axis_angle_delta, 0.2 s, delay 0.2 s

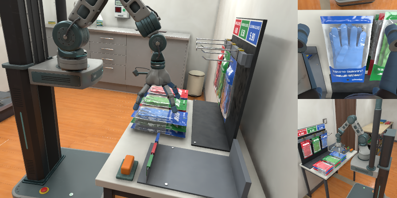R 498 -128 118, 9 -1 -100, 77 63 7, 160, tips 0 -112 145, 111 0 145, 0 112 146, -112 0 146. Base. Camera 525 -979 489, -8 92 -38, 99 11 7

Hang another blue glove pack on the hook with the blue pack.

position: -0.4 0.0 -1.6; rotation: 0.09 1.00 0.01 5.3; thumb: 0.0 0.1 0.1; index: 0.1 0.0 -0.1; middle: 0.0 0.0 0.0; ring: 0.0 0.0 -0.1
base: 0.0 0.0 0.0
